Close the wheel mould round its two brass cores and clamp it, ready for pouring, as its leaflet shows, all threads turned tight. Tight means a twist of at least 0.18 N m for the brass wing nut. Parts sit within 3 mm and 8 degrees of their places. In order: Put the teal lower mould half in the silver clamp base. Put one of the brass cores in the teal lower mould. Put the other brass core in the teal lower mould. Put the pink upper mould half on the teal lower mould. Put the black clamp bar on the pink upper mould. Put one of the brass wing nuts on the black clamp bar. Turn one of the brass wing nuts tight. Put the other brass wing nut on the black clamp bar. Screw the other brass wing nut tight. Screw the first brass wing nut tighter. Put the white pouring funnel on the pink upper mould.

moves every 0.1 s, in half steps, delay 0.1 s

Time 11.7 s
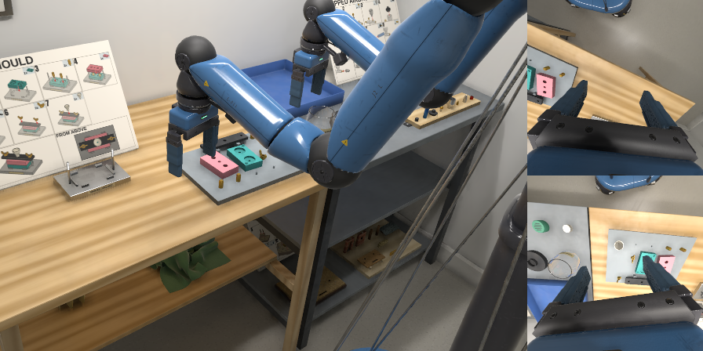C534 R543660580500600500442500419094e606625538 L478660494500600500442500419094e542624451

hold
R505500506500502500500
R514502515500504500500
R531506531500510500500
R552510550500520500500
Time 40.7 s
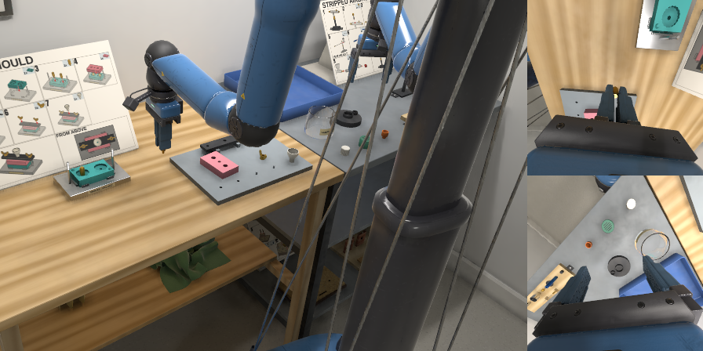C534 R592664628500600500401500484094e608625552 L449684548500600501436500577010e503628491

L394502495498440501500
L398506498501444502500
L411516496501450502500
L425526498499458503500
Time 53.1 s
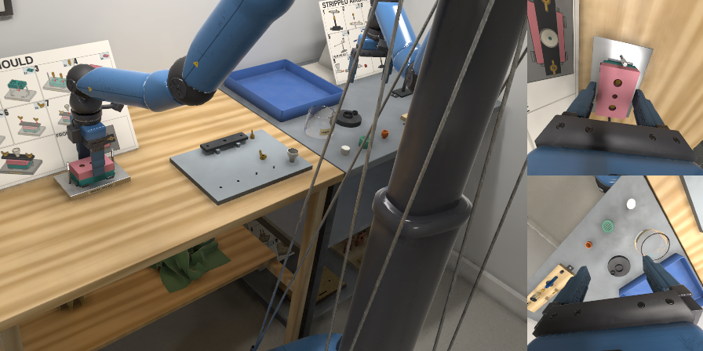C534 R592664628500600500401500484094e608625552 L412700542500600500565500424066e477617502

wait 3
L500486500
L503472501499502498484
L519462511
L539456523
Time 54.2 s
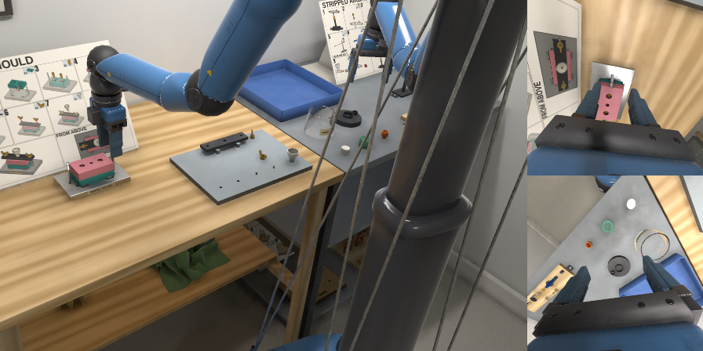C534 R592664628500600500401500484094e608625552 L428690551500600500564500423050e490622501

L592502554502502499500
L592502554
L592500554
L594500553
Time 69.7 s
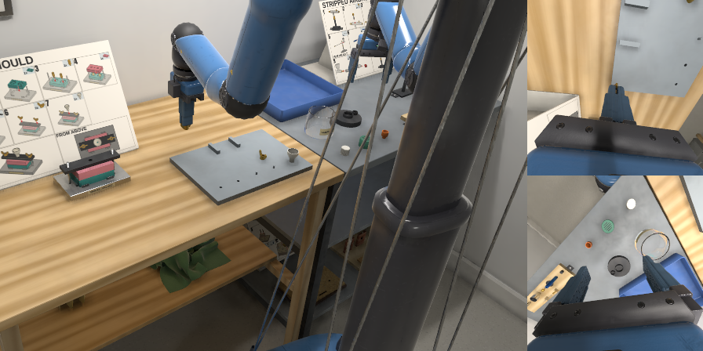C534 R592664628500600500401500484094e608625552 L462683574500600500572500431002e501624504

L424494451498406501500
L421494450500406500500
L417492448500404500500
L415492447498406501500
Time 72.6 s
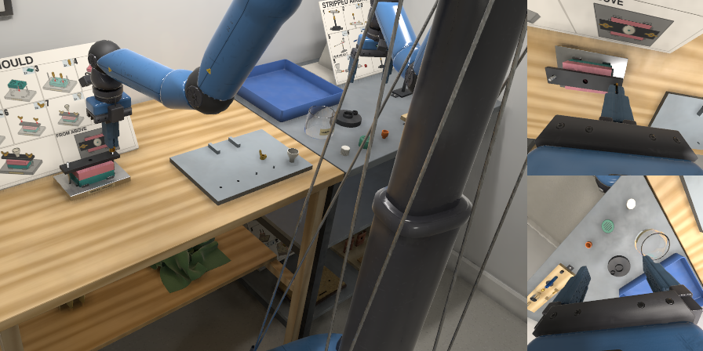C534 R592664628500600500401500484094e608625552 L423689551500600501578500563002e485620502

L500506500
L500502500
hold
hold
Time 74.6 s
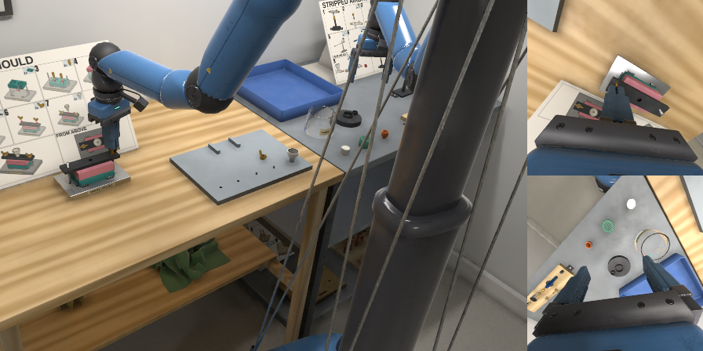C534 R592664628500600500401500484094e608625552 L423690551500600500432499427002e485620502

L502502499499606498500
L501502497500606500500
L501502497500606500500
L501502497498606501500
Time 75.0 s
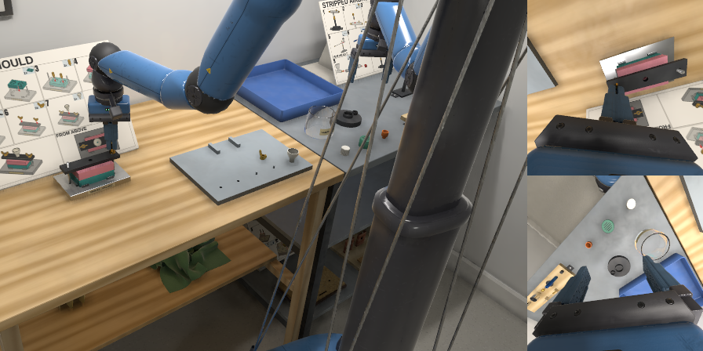C534 R592664628500600500401500484094e608625552 L423690551500600500400500500002e485620502

L502502499500606500500
L500502500499608498500
L499502498498608501500
L499502498500606500500
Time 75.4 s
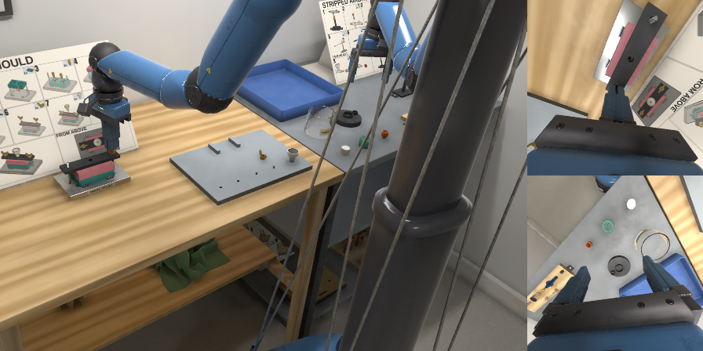C534 R592664628500600500401500484094e608625552 L423690551500600500432500573002e485620502

L500502500500606500500
L500502500498606501500
L500502500500606500500
L499502498500598500533
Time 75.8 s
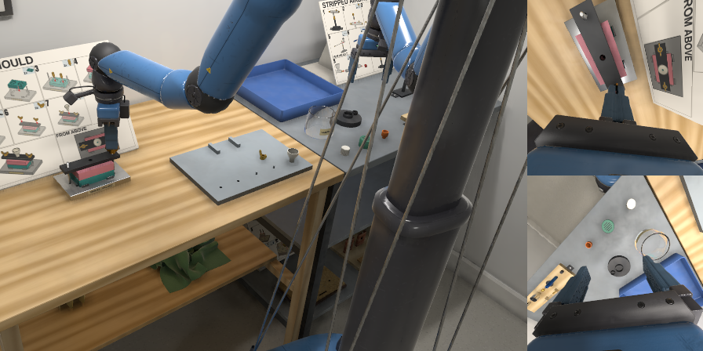C534 R592664628500600500401500484094e608625552 L423690551500600500506500600002e485620502

L500502500500562500500
hold
hold
hold
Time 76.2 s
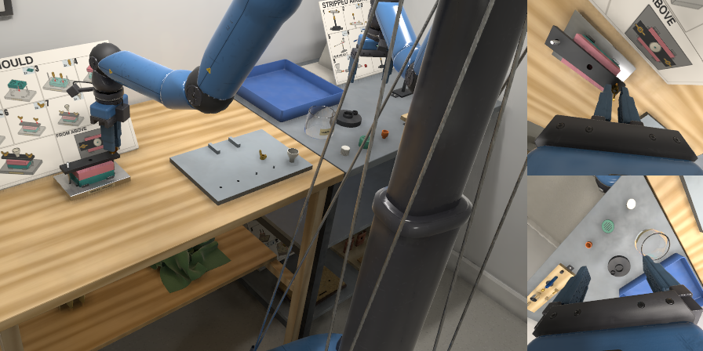C534 R592664628500600500401500484094e608625552 L423690551500600500533500594030e485620502

L499500498
hold
hold
hold
L517504489
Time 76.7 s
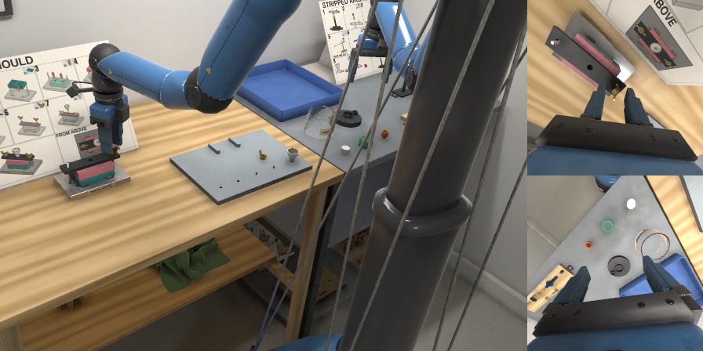C534 R592664628500600500401500484094e608625552 L423690551500600500533500594035e485620502

L529506478
L526504476
L512500476
L500500469
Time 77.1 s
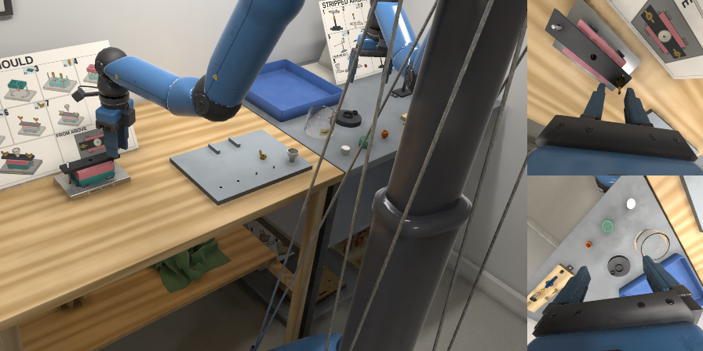C534 R592664628500600500401500484094e608625552 L428691547500600500533500594035e491623497

L489500465
L481502471
L478502484
L470500499
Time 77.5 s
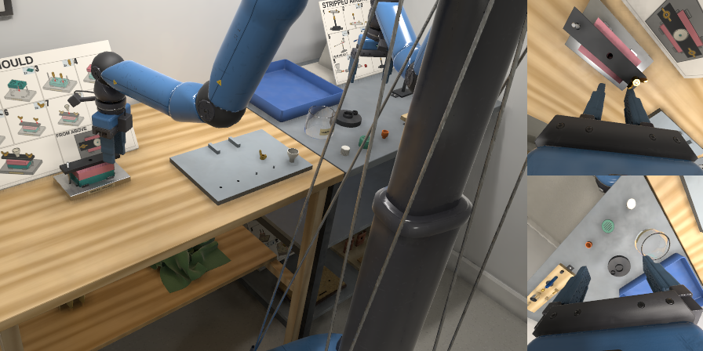C534 R592664628500600500401500484094e608625552 L425691541500600500533500594036e490624495

L462498510
L458498515
L459498516
L471500519
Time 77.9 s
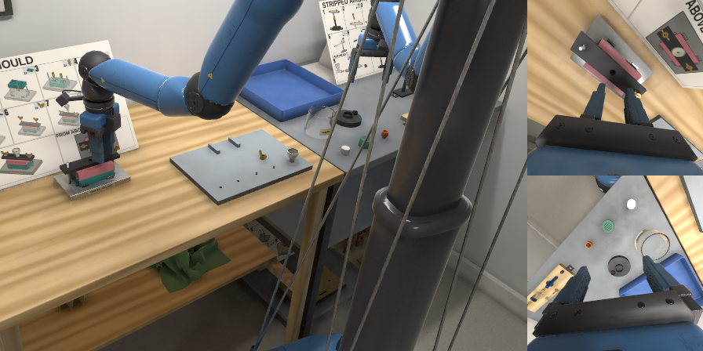C534 R592664628500600500401500484094e608625552 L417691542500600500533500594035e482620500

L486500521
L502498530
L512498537
L519498529
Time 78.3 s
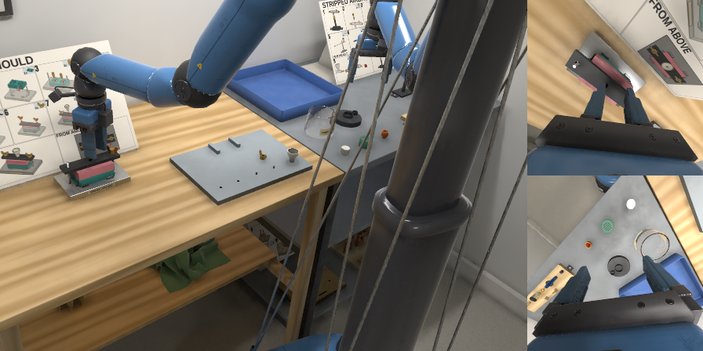C534 R592664628500600500401500484094e608625552 L415692548500600500533500594035e479617504

L522498516
L532500502
L539500489
L543500483
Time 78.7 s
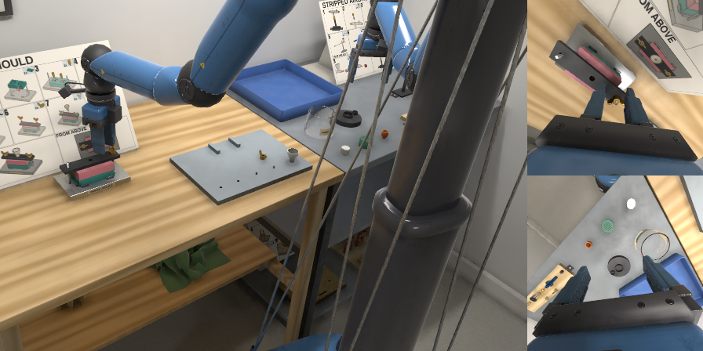C534 R592664628500600500401500484094e608625552 L420691551499600500533500595035e484620502

L543500483
L529500483
L513500478
L498502470
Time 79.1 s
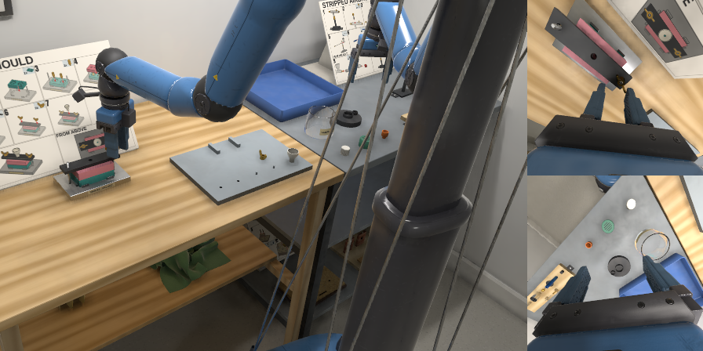C534 R593664628500600500401500484094e608625552 L428691547499600500533500594036e491624497

L486502464
L480500470
L478500482
L470500499
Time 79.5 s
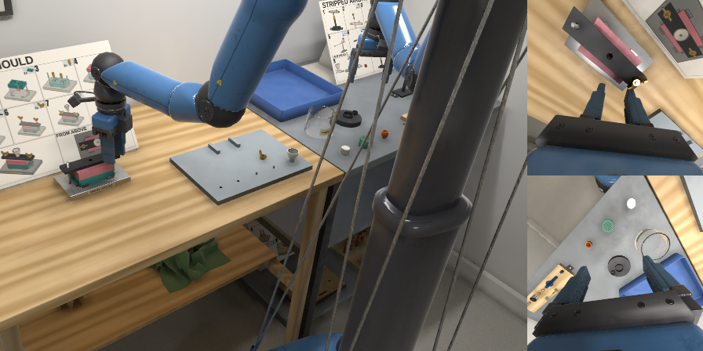C534 R592664628500600500401500484094e608625552 L425692541500600500533500594036e490624495

L463500512
L459498516
L459498516
L471500517
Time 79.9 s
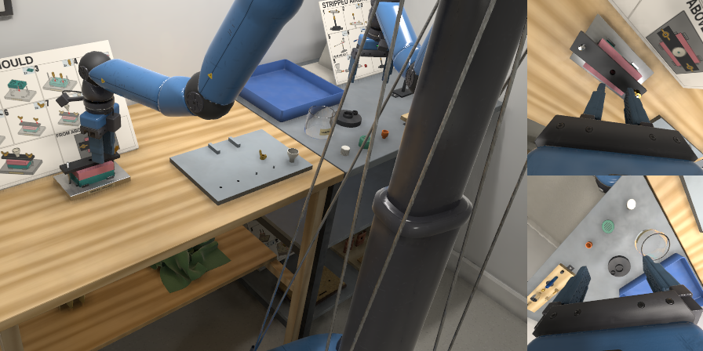C534 R592664628500600500401500484094e608625552 L417692543500600500533500594035e482620500

L486500521
L502498530
L514498536
L519498529
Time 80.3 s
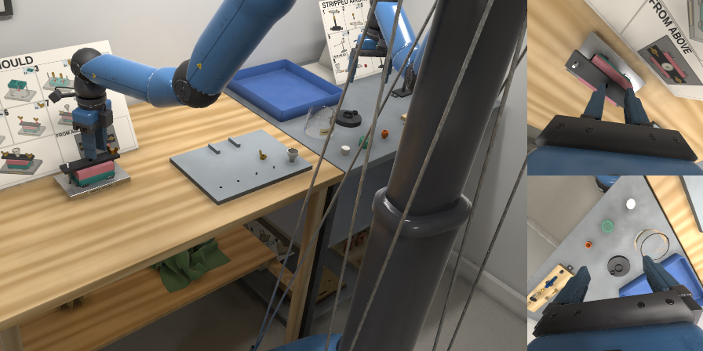C534 R592664628500600500401500484094e608625552 L415692548500600500533500594035e479617504

L522498516
L532500502
L539500489
L541500484
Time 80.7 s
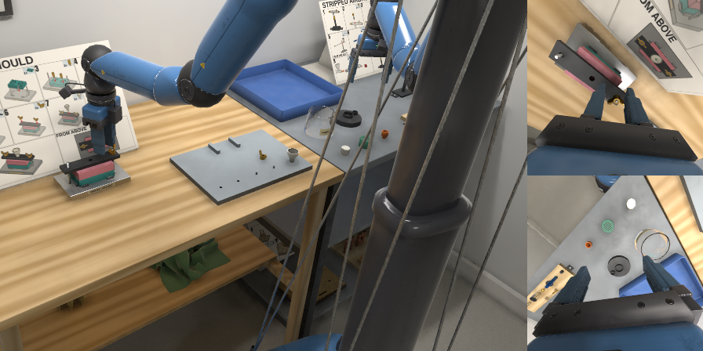C534 R592664628500600500401500484094e608625552 L420692551500600500533500595035e484620502

L540500482
L529500483
L514500479
L498500470
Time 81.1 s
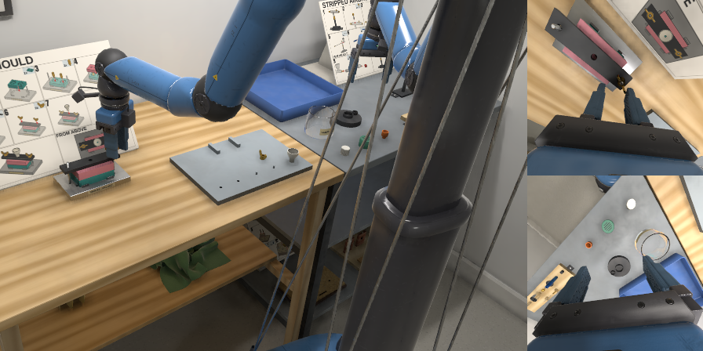C534 R592664628500600500401500484094e608625552 L428692547499600500533500594036e491623497

L488502463
L480502470
L478500482
L470498499
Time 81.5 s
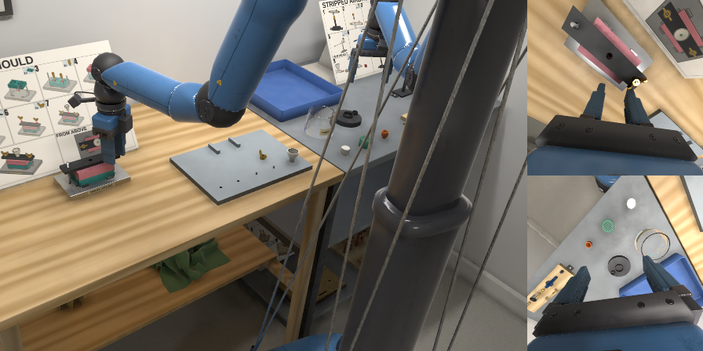C534 R592664628500600500401500484094e608625552 L425692541500600500533500594035e490624495

L463500512
L459498516
L459498516
L471500517
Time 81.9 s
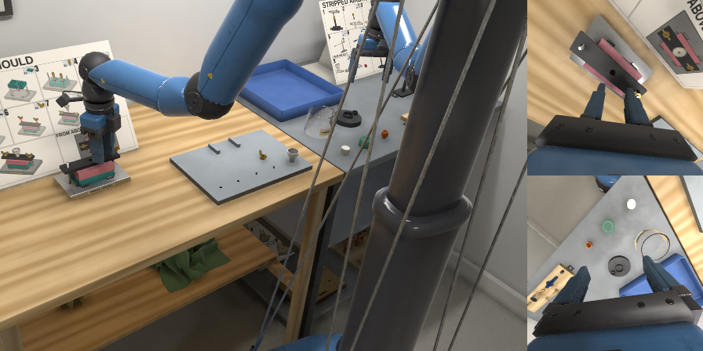C534 R592664628500600500401500484094e608625552 L417692543500600500533500594035e482620500

L486500521
L502498530
L512498537
L519498529
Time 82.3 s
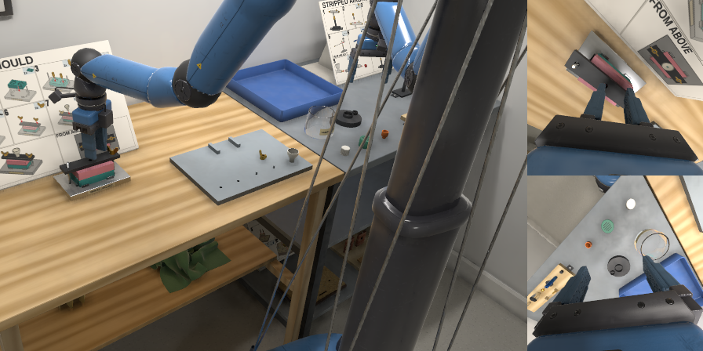C534 R592664628500600500401500484094e608625552 L415692548500600500533500594035e479617504

L522498516
L532500502
L536500491
L526500489
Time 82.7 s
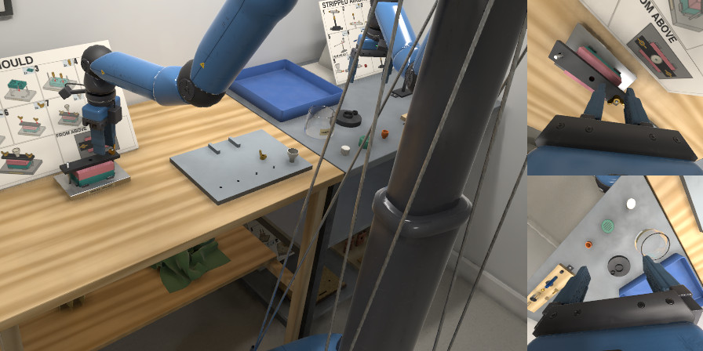C534 R592664628500600500401500484094e608625552 L420692551500600500533500595035e484620502

hold
hold
hold
hold
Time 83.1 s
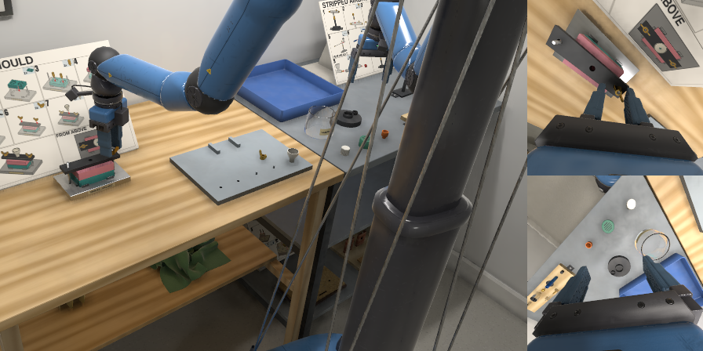C534 R592664628500600500401500484094e608625552 L423692550500600500533500594035e485620501

hold
L500488500
L504474500500498500492
L525464505500484500500
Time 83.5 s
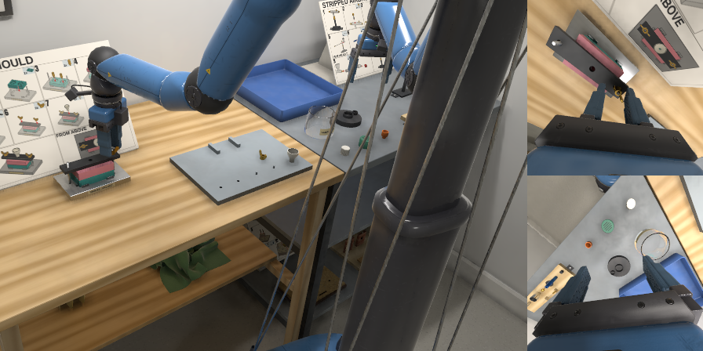C534 R592664628500600500401500484094e608625552 L422690550500600500533500595035e486621501

L549462513500468500500
L573474521500452500500
L592490527500440500500
L600500530500432500500
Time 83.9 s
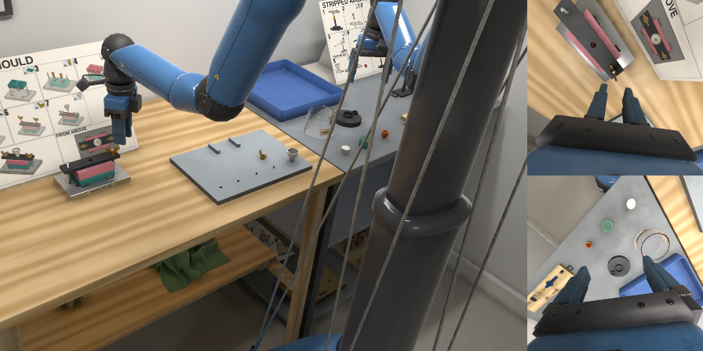C534 R592664628500600500401500484094e608625552 L435684553499600500504500600027e495625498

L602504529501428497500
L602504529501426497500
L600504530500422500500
L600506530500420500500
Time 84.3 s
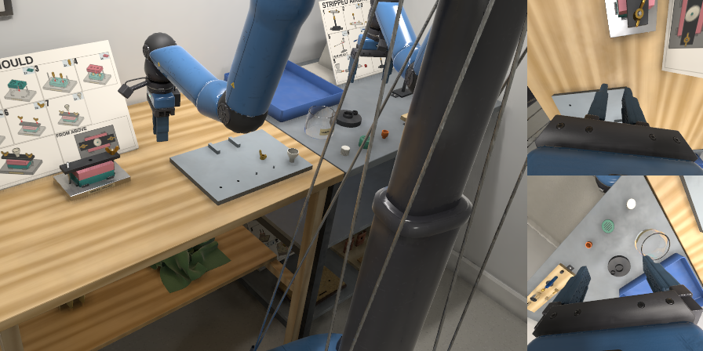C534 R592664628500600500401500484094e608625552 L458684560499600500451500587027e505627495

L602506529502420499500
L602506529501420497500
L600504530501418497500
L600504530500420500500
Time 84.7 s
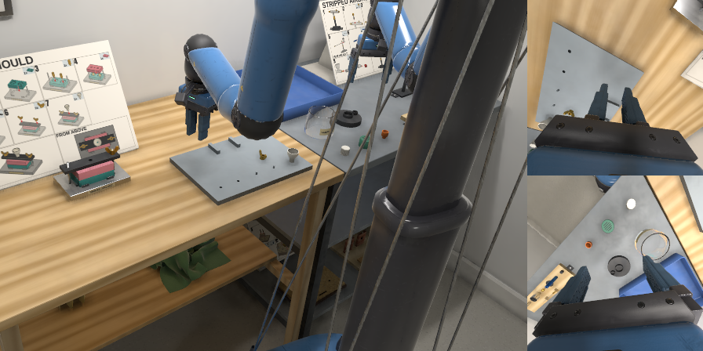C534 R592664628500600500401500484094e608625552 L480686567499600500409500542027e511628493

L600506530500422500500
L600506530501426497500
L599506531501430497500
L590512528502438499500
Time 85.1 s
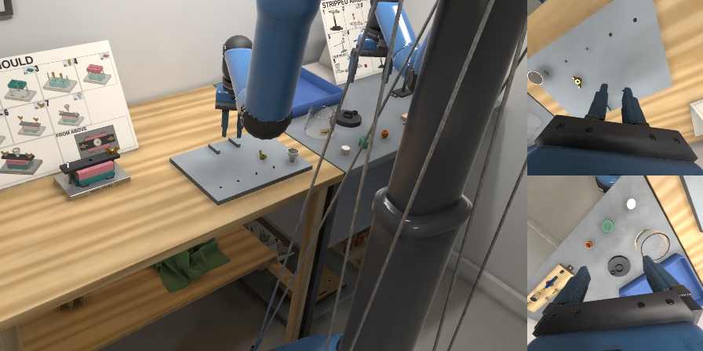C534 R592664628500600500401500484094e608625552 L502687574499600500401499485027e514628496

L577520524502448499500
L558526518501460497500
L538530512499472498500
L519526506500482500500
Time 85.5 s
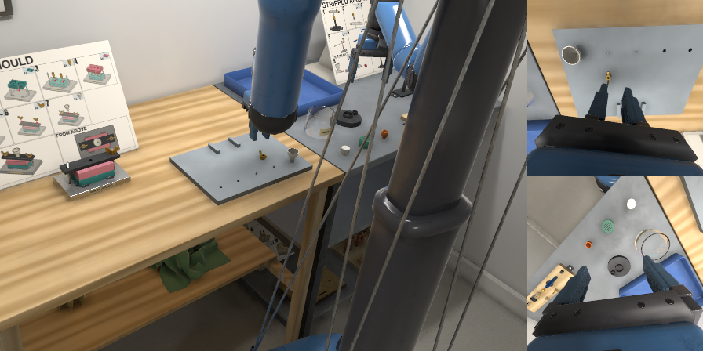C534 R592664628500600500401500484094e608625552 L517692579500600500413499451027e517627500

L506518504502490499500
hold
L500502500500498500500
hold
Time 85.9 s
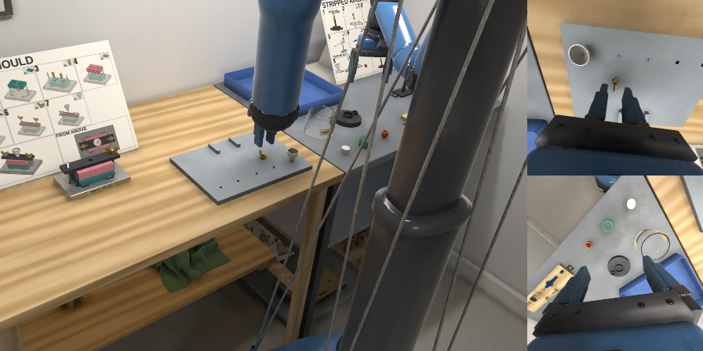C534 R592664628500600500401500484094e608625552 L519695579500600500416500445027e517627500

hold
L502510499
L502520499502500499500
L500528500
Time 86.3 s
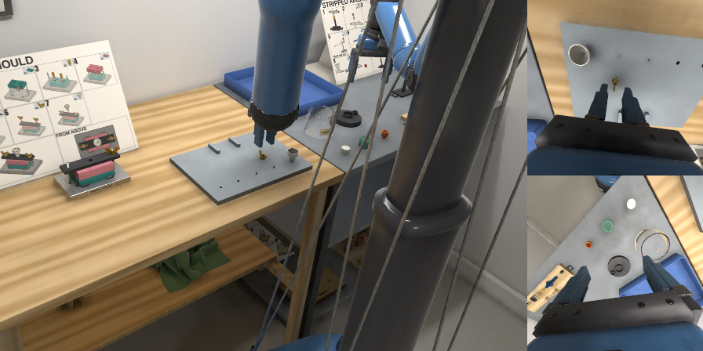C534 R592664628500600500401500484094e608625552 L519697579500600500417500445027e517627500

L499532498
L500526500
L500516500
L500506500
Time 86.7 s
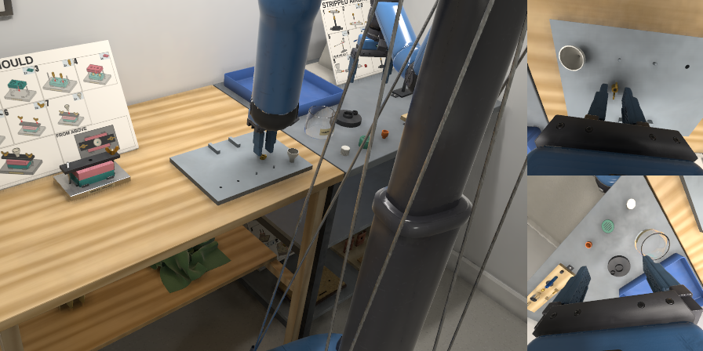C534 R592664628500600500401500484094e608625552 L519703579500600500417500445027e517626501

hold
L500500500500500500472
hold
hold
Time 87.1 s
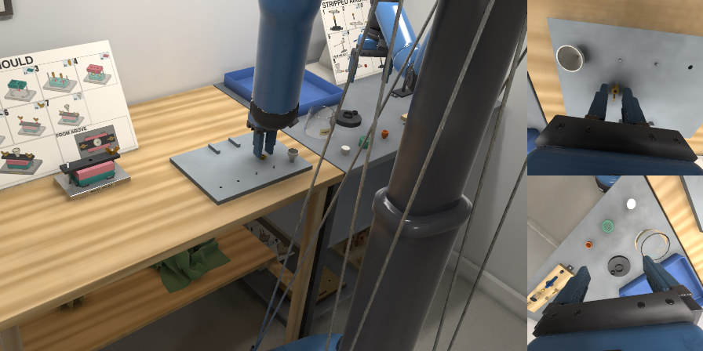C534 R592664628500600500401500484094e608625552 L519703579500600500417500445018e517626501

hold
hold
hold
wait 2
L500486500
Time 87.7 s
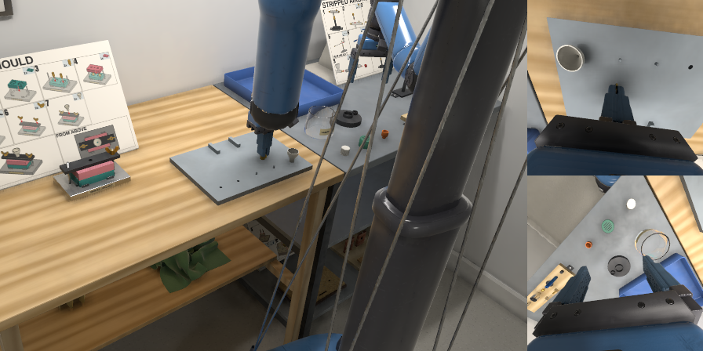C534 R592664628500600500401500484094e608625552 L519703579500600500417500445002e517626501

L499470498500496500500
L488448495500480500500
L474434488500460500500
L446438478497444499500
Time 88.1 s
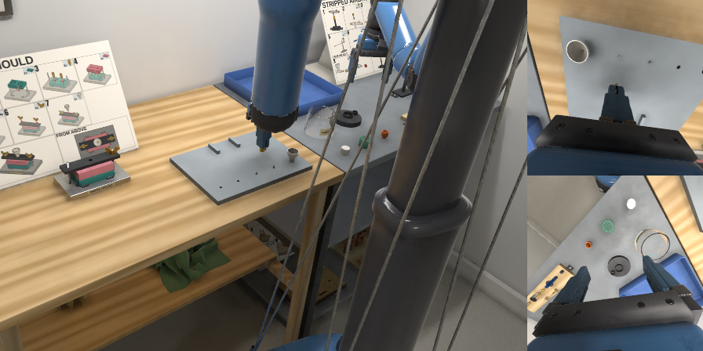C534 R592664628500600500401500484094e608625552 L516693578500600501426501432002e517627498

L420452466497434499500
L405472463500426500500
L400486461499420503500
L397492460498416501500
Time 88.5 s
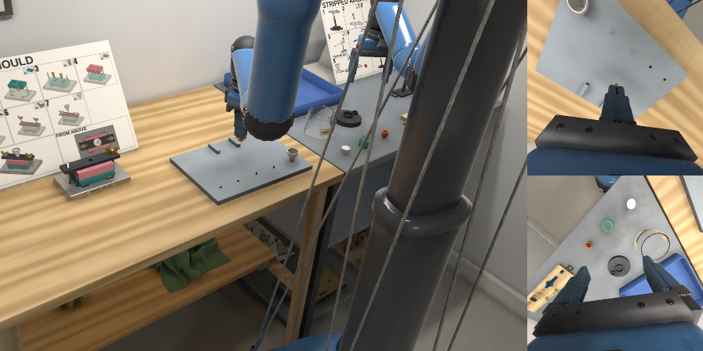C534 R592664628500600500401500484094e608625552 L497685570500600500473500404002e513628492

L397494460500416500500
L399496459499414503500
L399494459499410503500
L397492460498408501500
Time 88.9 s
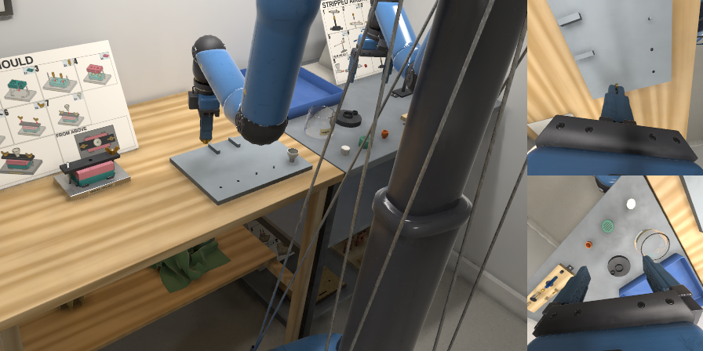C534 R592664628500600500401500484094e608625552 L475684561500600500538500408002e510629489

L397494460500408500500
L397494460499408503500
L397494460499408503500
L398494462498410501500
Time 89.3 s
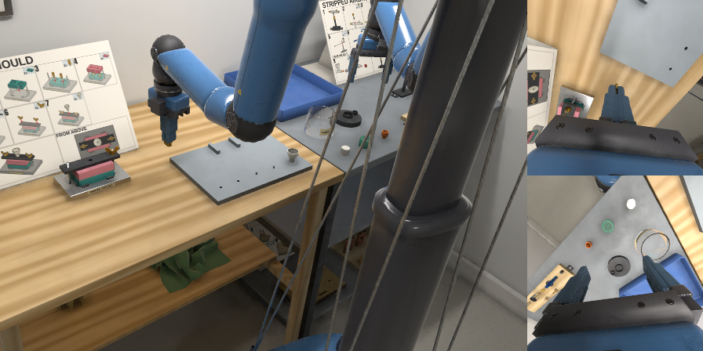C534 R592664628500600500401500484094e608625552 L452683552500600500589500455002e504628491

L400494461500412500500
L399492459499414503500
L397494460499416503500
L398494462500420500500
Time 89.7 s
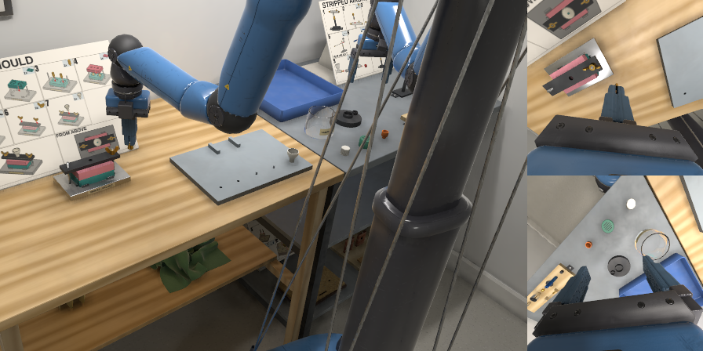C534 R592664628500600500401500484094e608625552 L430682543500600500598500519002e493625494

L401492460500424500500
L408494464499432503500
L418498467499444503500
L435502474498458501500
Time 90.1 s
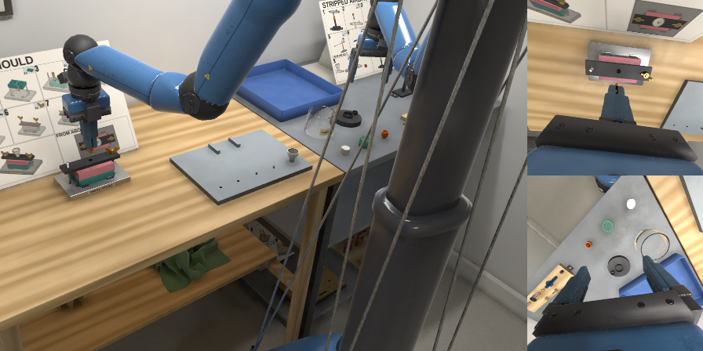C534 R592664628500600500401500484094e608625552 L410681535500600500576500565002e480620497

L450504481500468500500
L469506487501480502500
L484508495501490502500
L495506498500494500500
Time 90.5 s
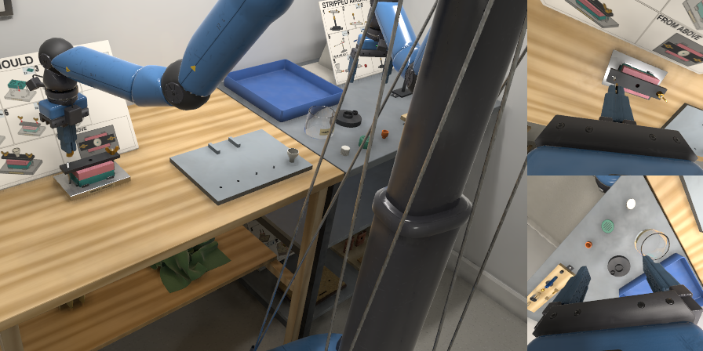C534 R592664628500600500401500484094e608625552 L402682532500600500563500578002e474617497

hold
hold
hold
L498502501
L496506504
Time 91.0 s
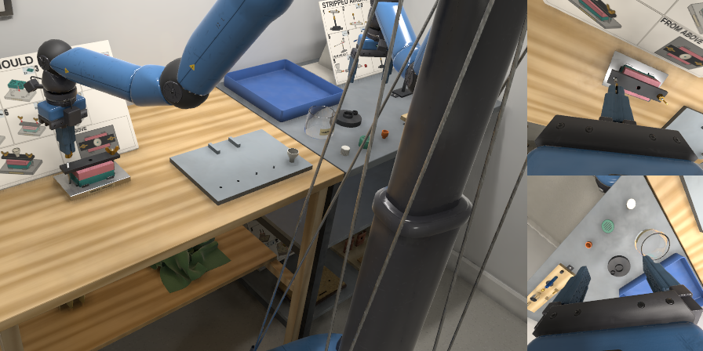C534 R592664628500600500401500484094e608625552 L402683532500600500562500578002e473616497

L494508505
L496508504
L497508504
L500510500498500501500
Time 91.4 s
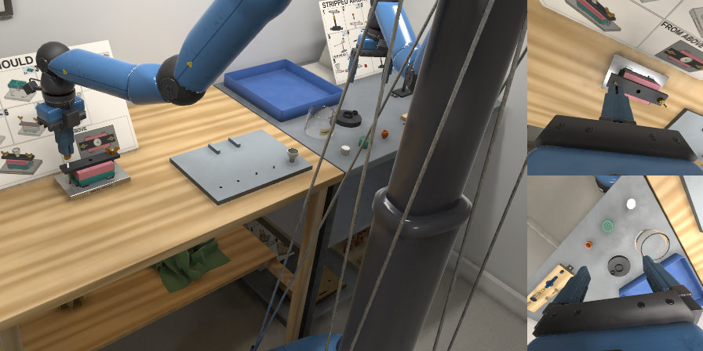C534 R592664628500600500401500484094e608625552 L401685533500600500562500578002e472615498

L500508500
L500508500
L500508500
L501508497
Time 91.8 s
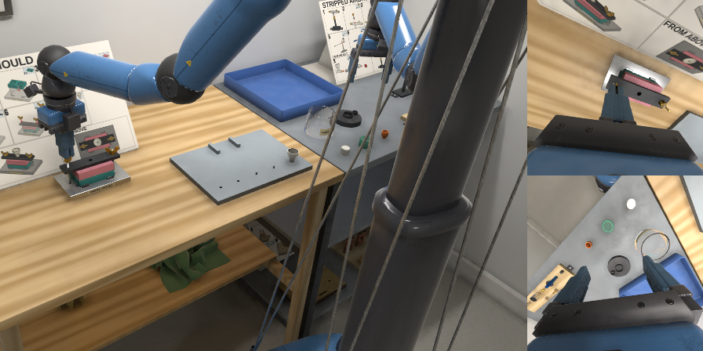C534 R592664628500600500401500484094e608625552 L401687533500600500562500578002e472615499

L501508497
L500510500
L500510500
L500508500
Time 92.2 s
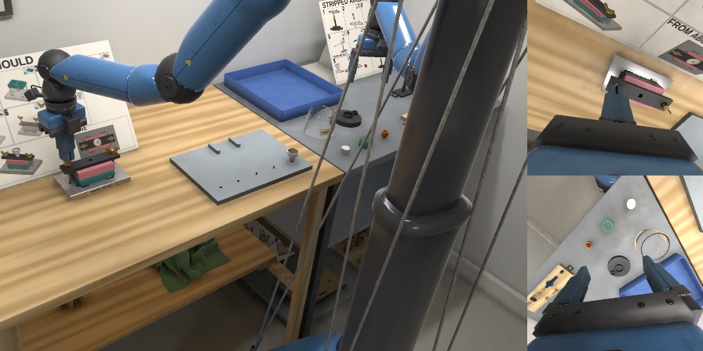C534 R592664628500600500401500484094e608625552 L401689533500600500562500578002e471614499

hold
L500500500
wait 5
L500500500500546500500
L500500500500592500500
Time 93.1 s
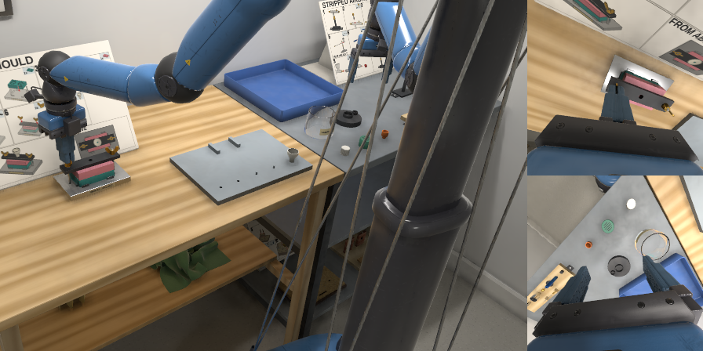C534 R592664628500600500401500484094e608625552 L401690533500600500566501575002e471614499

L500500500500606500500
L500500500502606499500
L500500500502606499500
L500500500500606500500
